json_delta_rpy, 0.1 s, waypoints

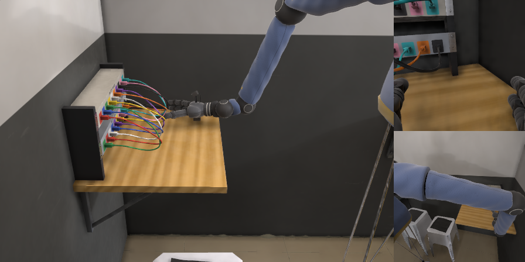R 731 -817 911, 97 -20 -13, -22 -97 -13, 152, tips 0 -92 177, 15 90 178, -15 91 178. Base. Camera 593 594 1557, 0 -88 -47, -100 -1 1

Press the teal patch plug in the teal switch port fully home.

{"arm": {"position": {"x": 34.0, "y": 3.3, "z": 2.5}, "rotation": {"roll": 0.1, "pitch": 2.1, "yaw": -0.1}, "thumb": {"thumb_x": 0.0, "thumb_y": -0.4, "thumb_z": -0.4}}}
